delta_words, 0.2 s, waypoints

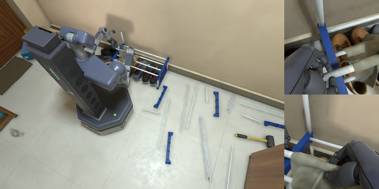R -228 1322 1226, -44 87 23, 44 -1 90, 0, tips 18 39 125, 22 58 127, 4 46 125, -13 47 122, -28 49 109. L -354 1323 1284, 19 72 -67, -34 -59 -73, 2, tips 18 -35 106, 19 -59 108, 6 -45 63, -10 -43 55, -22 -42 51. Base. Camera 1586, -5 88 48, 100 5 0

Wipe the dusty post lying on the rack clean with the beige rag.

R right 3 near 1 tipaway 0t499516494i498488496m501497498r500501500l500501500 L right 10 near 4 tipaway 0 close 2t502482490i504518488m500500500r500500500l500500500 B500500500
